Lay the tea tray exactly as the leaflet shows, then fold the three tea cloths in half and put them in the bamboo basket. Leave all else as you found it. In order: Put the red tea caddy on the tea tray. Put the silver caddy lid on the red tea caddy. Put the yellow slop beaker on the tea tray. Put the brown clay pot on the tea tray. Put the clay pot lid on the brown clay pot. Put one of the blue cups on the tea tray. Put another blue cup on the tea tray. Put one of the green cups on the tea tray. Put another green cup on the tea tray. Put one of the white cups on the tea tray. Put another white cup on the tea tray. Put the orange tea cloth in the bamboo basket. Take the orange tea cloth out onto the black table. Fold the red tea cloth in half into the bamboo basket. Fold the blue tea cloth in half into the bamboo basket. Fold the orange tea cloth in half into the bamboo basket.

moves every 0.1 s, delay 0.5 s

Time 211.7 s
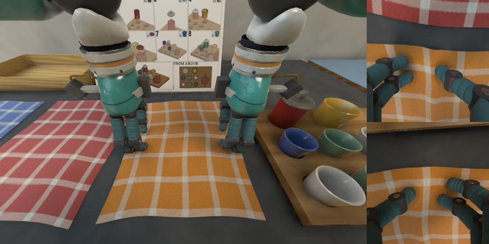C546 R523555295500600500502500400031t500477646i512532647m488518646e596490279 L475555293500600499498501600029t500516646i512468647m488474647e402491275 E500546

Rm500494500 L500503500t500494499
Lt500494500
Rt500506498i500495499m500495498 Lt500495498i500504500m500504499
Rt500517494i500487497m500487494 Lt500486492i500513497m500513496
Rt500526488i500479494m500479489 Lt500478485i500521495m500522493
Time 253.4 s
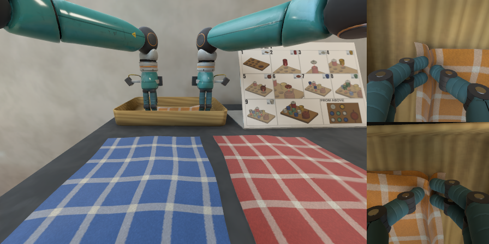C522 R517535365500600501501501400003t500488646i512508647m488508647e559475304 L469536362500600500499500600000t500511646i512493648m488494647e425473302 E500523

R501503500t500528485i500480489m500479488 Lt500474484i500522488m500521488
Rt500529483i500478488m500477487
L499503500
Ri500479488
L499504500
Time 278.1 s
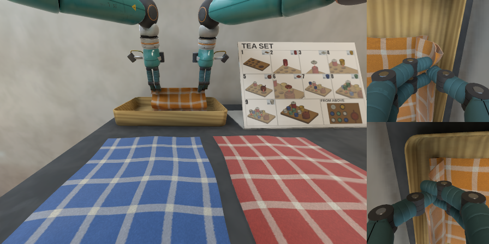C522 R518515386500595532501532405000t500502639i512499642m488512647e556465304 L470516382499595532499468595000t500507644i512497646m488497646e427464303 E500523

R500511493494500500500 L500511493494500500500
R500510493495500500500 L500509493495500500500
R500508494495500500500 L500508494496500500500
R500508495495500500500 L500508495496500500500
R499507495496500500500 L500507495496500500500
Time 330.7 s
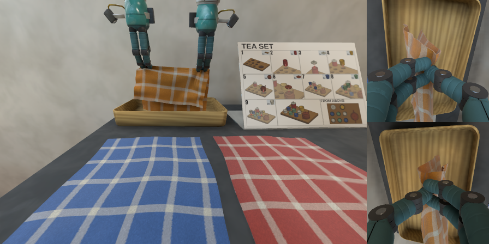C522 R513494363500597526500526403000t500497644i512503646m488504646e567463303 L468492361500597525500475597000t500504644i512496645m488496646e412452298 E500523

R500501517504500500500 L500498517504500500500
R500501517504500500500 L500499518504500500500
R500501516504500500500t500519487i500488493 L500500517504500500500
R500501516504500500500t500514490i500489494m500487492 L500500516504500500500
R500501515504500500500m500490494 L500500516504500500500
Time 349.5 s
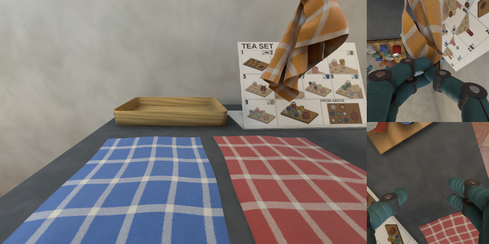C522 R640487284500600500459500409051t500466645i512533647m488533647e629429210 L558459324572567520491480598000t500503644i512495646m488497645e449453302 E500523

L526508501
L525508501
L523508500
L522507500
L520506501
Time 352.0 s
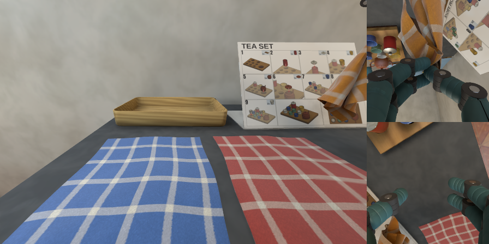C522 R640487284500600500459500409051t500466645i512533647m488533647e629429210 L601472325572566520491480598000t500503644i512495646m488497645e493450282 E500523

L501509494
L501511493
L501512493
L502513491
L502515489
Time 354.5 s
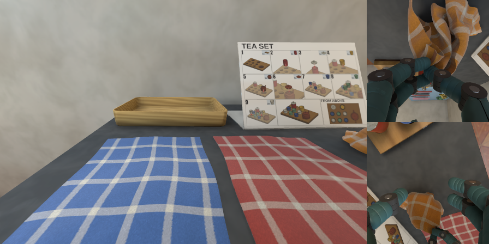C522 R640487284500600500459500409051t500466645i512533647m488533647e629429210 L603508295563577505497495600000t500504644i512495645m488498645e492469284 E500523

L501515485498500503500
L500515486498501503500
L500514487498501503500
L500512488498500503500
L500511489498500503500
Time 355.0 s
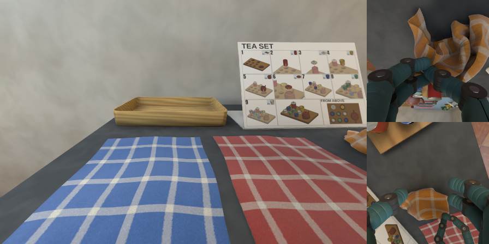C522 R640487284500600500459500409051t500466645i512533647m488533647e629429210 L603517286558581502499499600000t500504644i512495645m488498645e494472281 E500523

L500511490
L500510491499501502500
L500508492
L501507493499500502500
L501506494
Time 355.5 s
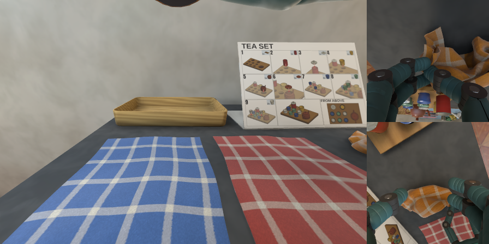C522 R640487284500600500459500409051t500466645i512533647m488533647e629429210 L603524279554584498500502600000t500503644i512495645m488498645e497475278 E500523

L500505495499500501500
L500504496499500501500
L500503497
L500502498
hold
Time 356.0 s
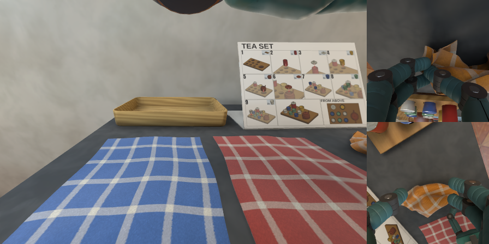C522 R640487284500600500459500409051t500466645i512533647m488533647e629429210 L603528274551586497500504600000t500503644i512495645m488498645e498477276 E500523

hold
Lt500476484
Lt500485490i500510494m500511493
Lt500503498i500496499m500495499
Lt500516501i500486501m500484501
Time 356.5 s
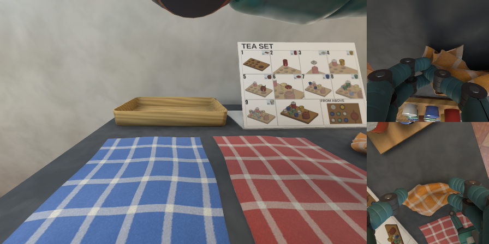C522 R640487284500600500459500409051t500466645i512533647m488533647e629429210 L603530273550586496500505600000t500504644i512495645m488498645e499478275 E500523

Lt500519502i500484502m500482502
Lt500517502i500486502m500484501
Lt500507501i500494501m500493501
Lt500501500m500498500
Lm500501500
Li500501500
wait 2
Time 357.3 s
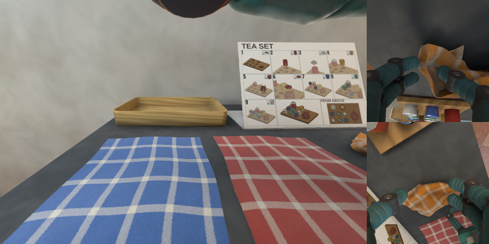C522 R640487284500600500459500409051t500466645i512533647m488533647e629429210 L603530273550586496500505600026t500523645i512479646m488479646e499478275 E500523

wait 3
R498501500500499500500 L499497500500500501500t500508500i500491500m500491500
R496503500500498500500 L498494500t500512500i500487500m500487500
R493504500500497500500 L497491500500500501500
R491505501500496500500 L496488499500500502500t500507500
R489506501500496500500 L496484499500500502500
R486507500500496500500 L495482499500500503500
R483507500500495500500 L490480499501500504500
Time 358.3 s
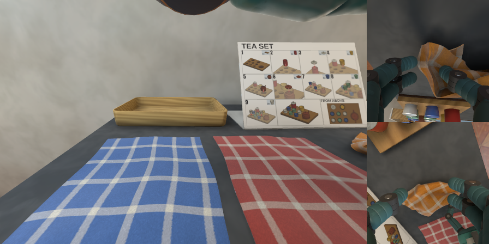C522 R639488284500600500460500408051t500466645i512533647m488533647e629429210 L603529273550587496500505600036t500527646i512474647m488474647e499477275 E500523

R481507500500495500500 L486479499501501504500
R478508500500495500500 L479483502500500505500
R476509500500494501500 L473488504500500506500
R474509501500494501500 L470491506501500506500
R473509501500494500500 L469494506501500506500
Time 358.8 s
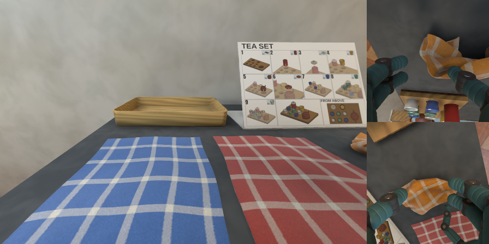C522 R633491284500600500468500405051t500466645i512533647m488533647e628429210 L599520273545589497500504600050t500534645i512467646m488467647e498471277 E500523

R472510500500494500500 L468496506500500507500
R472510500500494500500 L469496506500500507500
R472510500500494500500 L469495506501500506500
R472510500500494501500 L468495506501500506500
R473510500500495501500 L468496506500500506500e482499511
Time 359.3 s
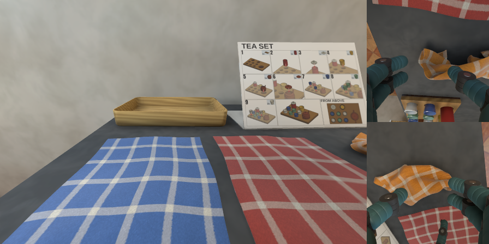C522 R619496284500600500478500402051t500466645i512533647m488533647e629429211 L585513275536593498500502600050t500534645i512467646m488467647e489466286 E500523

R473510500500495500500 L468497506500500507500e482500510
R473509500500496500500 L469498506501500507500
R472509500500497500500 L468499506501500506500
R472509500500497500500 L468500506500500506500
R472510500500497501500 L468502506500500506500
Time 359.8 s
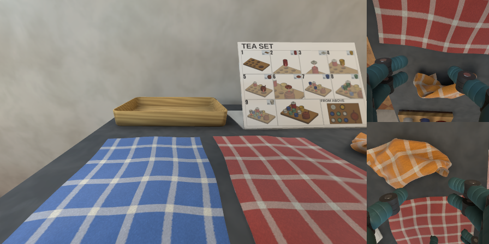C522 R603502284500600500489500401051t500466645i512533647m488533647e630431216 L567511278525597499499501600050t500534645i512467646m488467647e479464293 E500523

R474509500500497501500 L469503506500500506500
R476508500500498500500 L470504506500500506500
R478509500500498500500 L471504505500500506500
R480510500500498500500 L473505505499500505500
R485512500500498500500 L476505505499500505500
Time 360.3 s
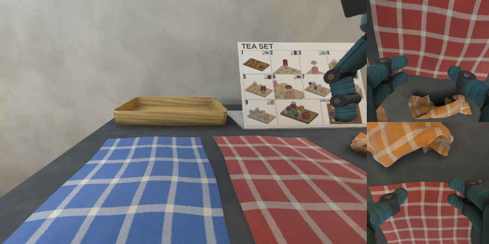C522 R588507284500600500496500400051t500466645i512533647m488533647e632435226 L548511282514599500499500600050t500534645i512467646m488467647e468463298 E500523

R488515500 L478506504500500505500
R493515500 L483509502500500504500
R497515500 L487512502500500503500
R499513500 L493514502
R500512499 L497514501
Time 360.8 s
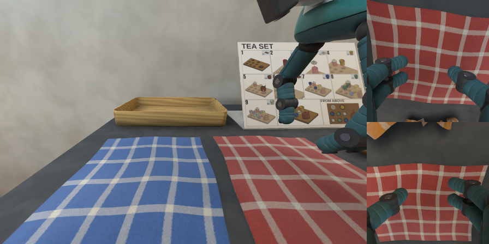C522 R577513284500600500500500400051t500466645i512533647m488533647e633441237 L533513285504600500499500600050t500534645i512467646m488467647e458464301 E500523

R500510500 L499512500
R500508500 L500510500
R500506500 L500508500
R501504500 L500505500
R501502500 L500503500
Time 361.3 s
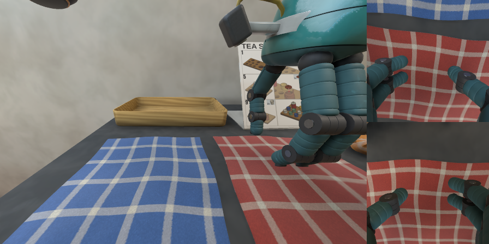C522 R575521284500600500500500400051t500466645i512533647m488533647e633445241 L527520286500600500499500600050t500534645i512467646m488467647e454467302 E500523

R500501500
hold
hold
R500502500 L500502500
R500504501 L500504501500501500500
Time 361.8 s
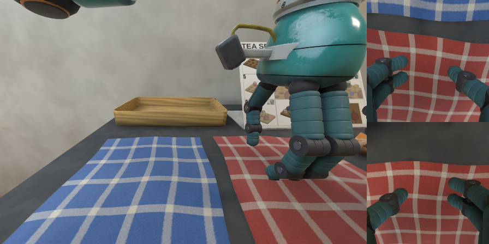C522 R575523284500600500500500400051t500466645i512533647m488533647e633446242 L526523286500600500499500600050t500534645i512467646m488467647e453469302 E500523

R499506501500501500500 L499506501
R499508501500502500500 L499508501500502500500
R499510501500502500500 L499511501
R499511501500502500500 L499512502500502500500
R500511502 L499512502
R500511501500501500500 L499511501500501499500
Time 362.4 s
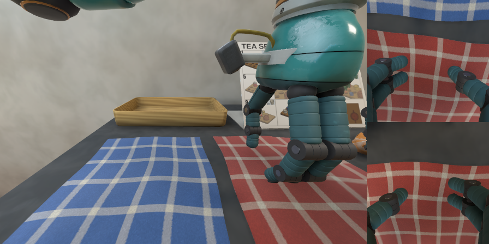C522 R575525284500600500500500400051t500466645i512533647m488533647e633447243 L526525286500600500500500600050t500534645i512467646m488467647e453470302 E500523

R500510501 L499510500
R500509500 L499509500
R500507500e499500503 L500508500
R499506500 L501506500
R500505500 L500505500
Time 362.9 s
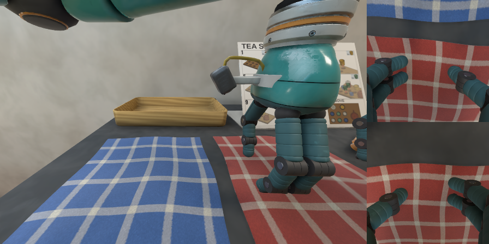C522 R574531285500600500497500400051t500466645i512533647m488533647e633450245 L526531287500600500503500600050t500534645i512467646m488467647e452474302 E500523

R500504499 L500504500
R500501500
hold
hold
R500501500 L500501500
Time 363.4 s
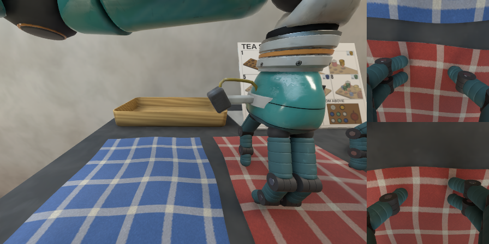C523 R576539283500600500496500400051t500466645i512533647m488533647e635455245 L528539285501600500504500600050t500534645i512467646m488467647e454480300 E500523

R500502500 L500502500
R500502500 L500503500
R500502500 L500503500
R500503500 L500503500
R500503500 L500503500
R500502500 L500504500
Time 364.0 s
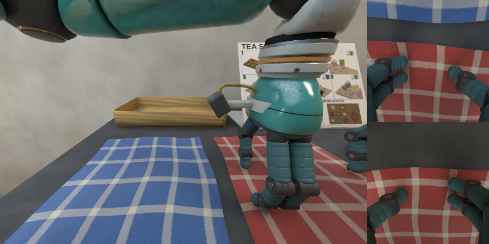C523 R576540283500600500496500400051t500466645i512533647m488533647e635456245 L528540285501600500504500600050t500534645i512467646m488467647e454480300 E500523

R500503500
L500504501
Li500499501
R500502501500500501500
hold
hold
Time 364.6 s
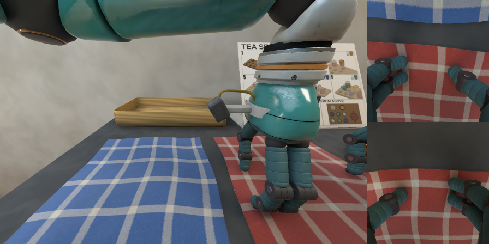C523 R576541283500600500496500400050t500466645i512533646m488533646e635456245 L528541285501600500504500600050t500534645i512467646m488467646e454481300 E500523

Rt500505500i500495500m500495500 Lt500495500i500504501m500505500
L500503500
hold
R500503501t500505500m500495500 L500503501t500495500i500505500m500505500
Rt500505500m500495500 L500503501501500500500t500495500i500505500m500505500
R500502501i500500501m500495500 Lt500495500i500501500
Rt500505500m500495500 Lt500495500m500504500
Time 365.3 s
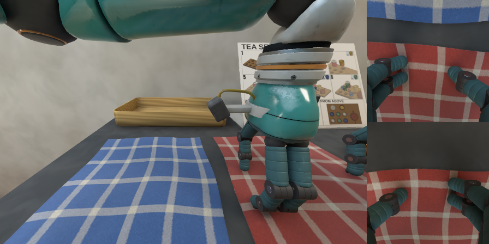C523 R576541283500600499496499400048t500467645i512533646m488531646e635456245 L528541285501600499504501600049t500533646i512467646m488468646e454481300 E500523

Rt500505500m500495500 Lt500495500m500505500
Rt500505500m500495500 Lt500495500i500500501
Rt500506500i500499500m500495500 Lt500495500
Rt500506500m500495500 Lt500495500m500501500
Rt500506500m500495500 Lt500495500
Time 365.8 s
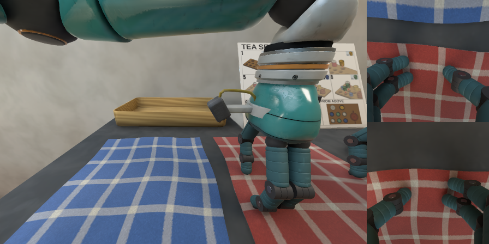C523 R576541283500600499496499400040t500472646i512533647m488524646e635456245 L528541284500600499504501600038t500526646i512469646m488474646e454481300 E500523

Rt500502499i500499500m500495500 Lt500495500
Rt500501499i500499500m500495500 Lt500494500
Rm500495500 Lt500494500
Rm500495500 Lt500494500m500501500
Rm500495500 Lt500494500
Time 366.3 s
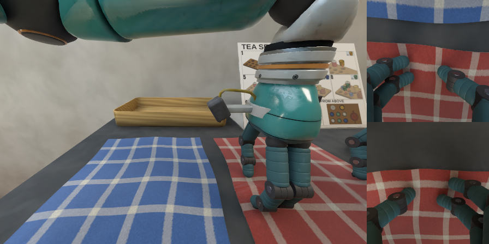C523 R576541283500600500496500400032t500476646i512534647m488517646e635456245 L528541284500600499504501600031t500520646i512469647m488475647e454481300 E500523

Rm500495500 L500502501t500494500
Rm500495500 Lt500493499i500501500
Rt500501500m500494500 L500503500t500493499
Rm500494500 Lt500493499
Rm500498499 Lt500496500m500501500
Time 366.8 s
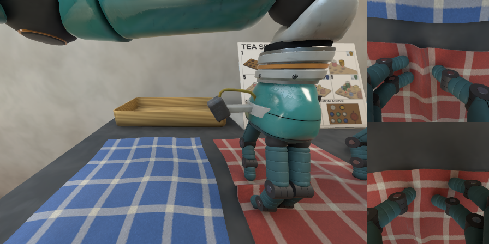C523 R576541283500600500496500400028t500476646i512533646m488510647e635456245 L528541285500600499504501600025t500513646i512468647m488474647e454481300 E500523

Rt500512497i500492499m500491496 L500503501t500490495i500509499m500509498
Rt500522491i500483496m500483491 Lt500481488i500518496m500518494
Rt500529486i500476493m500479488 Lt500475482i500525493m500524491
Rt500522489i500478494m500482491 Lt500482487m500518493
Rt500516492i500487496m500482491 L499502501
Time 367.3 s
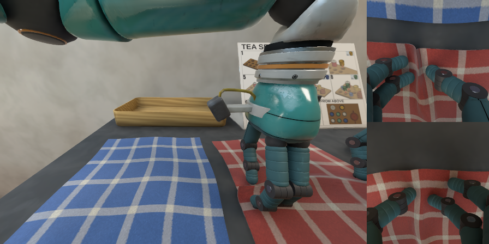C523 R576541283500600499497499400025t500477646i512532646m488506648e635456245 L528541285500600500504500600015t500504646i512468646m488476647e454481300 E500523

R501502500t500513494i500493499m500481490 L499503500t500484489m500518493
R501503501t500514493i500495499 Li500514496
Rt500515492i500494499
hold
Rt500516491i500494498 L499504501
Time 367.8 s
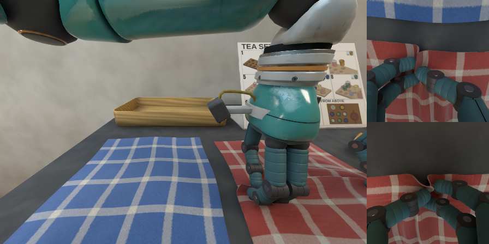C523 R576541283499600500496500400000t500496639i512511641m488498644e635456245 L528541285501600500504500600000t500494640i512479644m488483645e454481300 E500523

Ri500494498 Lt500483489
Ri500493498 L499503501
Rm500481489
Rt500516490i500493497 Li500515495m500519493
Rt500517490 L499503500
Ri500493497 Lt500483488
R502503500
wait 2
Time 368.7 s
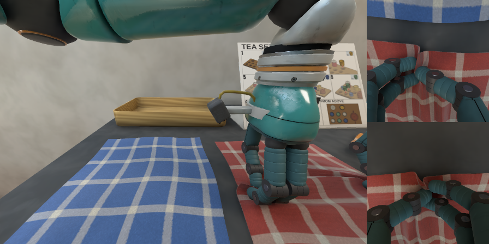C523 R576541283499600500497500400000t500496641i512509642m488498645e635456245 L528541285501600500504500600000t500494641i512479644m488483645e454481300 E500523

R501502500
hold
hold
R502503500
hold
hold
R502502500
hold
hold
R502503500
hold
L499504500
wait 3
R502501500 L499502500
R502499500 L499500500
R501497500500500499500 L499497500
R501495500i500492497 L499495500500499501500
R501493500500499499500 L499492500m500520492
R501491500 L499490500500499500500i500515495
R500489500t500515491m500484490 L500489501500499500500
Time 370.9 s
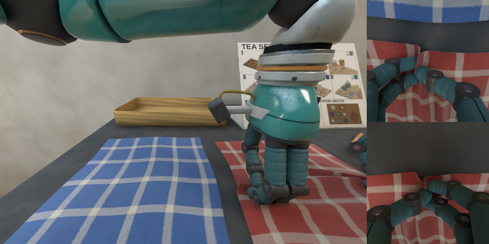C523 R576541283499600500497500400000t500497641i512509642m488498645e635456245 L528541285501600500504500600000t500494641i512480644m488483645e454481300 E500523

R500487500500499500500 L500488501500498500500
R500486501500498500500 L500486501500498500500
R500486502i500491496 L500485502t500483488
R500485503 L500484503500499500500
R500484503499500499500 L500484504
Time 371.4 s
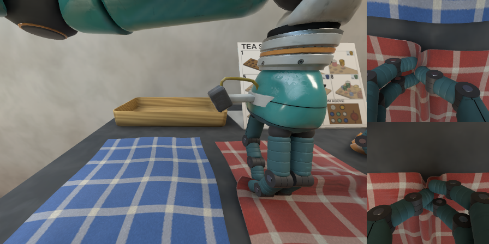C523 R576536283500600500498500400000t500499640i512509643m488495644e635454244 L528537285500600500502500600000t500493641i512480644m488483645e454478300 E500523

R500483504 L500483505
R500484505 L500484505
R500485505 L500484505
R500484506 L500484505
R500484505 L500484506
